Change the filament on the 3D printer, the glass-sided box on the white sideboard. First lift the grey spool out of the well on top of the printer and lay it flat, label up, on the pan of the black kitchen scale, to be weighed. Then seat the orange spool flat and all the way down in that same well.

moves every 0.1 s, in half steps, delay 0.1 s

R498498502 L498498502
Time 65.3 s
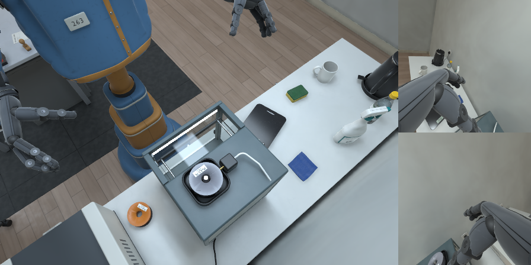C564 R420614303588547492489504401096t517487622i529606624m506607625r482607621e335654344 L530618385513552416408475470096t517513622i529394624m506393625r482393621e519626482

Lt500501499i500498499
Lt500508497i501491496m500495498r500498499
Lt500516492i502484491m500490494r499492495
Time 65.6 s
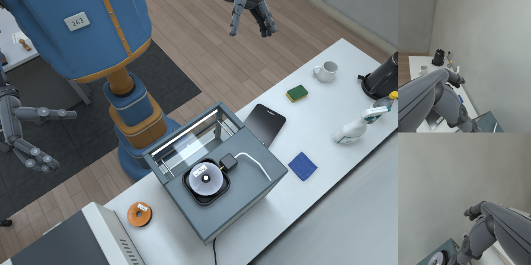C564 R420614303588547492489504401096t517487622i529606624m506607625r482607621e336654344 L530618385513552416408475470096t517514621i529393623m506392624r482393621e519626482

Lt500520488i502479485m500481487r498485490
Lt500517488i502483487m500481486r498483488
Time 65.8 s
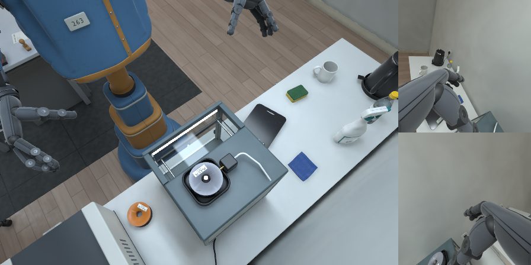C564 R420614303588547492489504401096t517487622i529606624m506607625r482607621e336654344 L530618385513552416408475470096t517527615i530381617m506384619r481386617e519626482

Lt500510491
Li501495494m500493494r499492494
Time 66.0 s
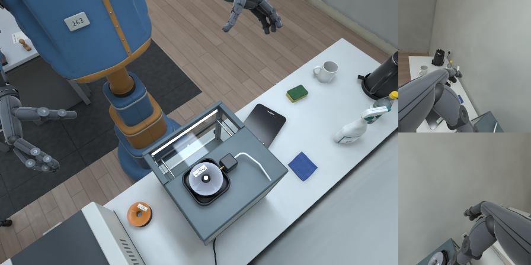C564 R420614303588547492489504401096t517487622i529606624m506607625r482607621e336654344 L530618385513552416408475470096t517535608i532373609m506372610r480376609e519626482

Lr499494495
hold
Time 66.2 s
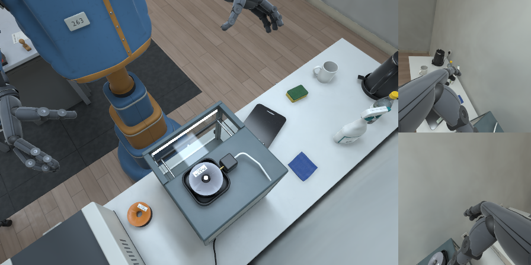C564 R420614303588547492489504401096t517487622i529606624m506607625r482607621e336654344 L530618385513552416408475470096t517537607i532371607m506370608r480372607e519626482

Rt500499499i500502499 Li500499499
Rt500492497i501509496m500505498r500502499 Lr500499499
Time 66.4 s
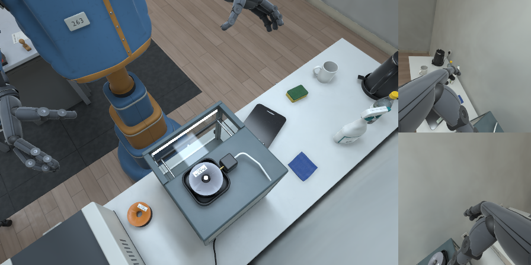C564 R420614303588547492489504401096t517487622i529606623m506607625r482607621e336654344 L530618385513552416408475470096t517537606i532371606m506369608r480370604e519626482

Rt500485493i502515492m500514492r499509495
Rt500479487i503522484m500517488r498515490
